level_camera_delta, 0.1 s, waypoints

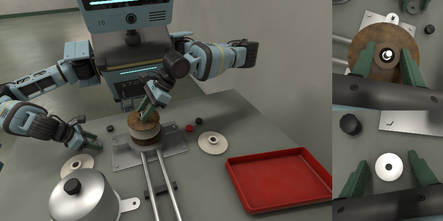R -319 547 444, 46 82 35, 60 0 -80, 62. L -104 397 445, -60 77 -23, -36 0 93, 39. Base. Camera 571, -3 65 76, 100 5 0

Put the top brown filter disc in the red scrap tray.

R510447490500510499500 L500457500500500500462 B500500500
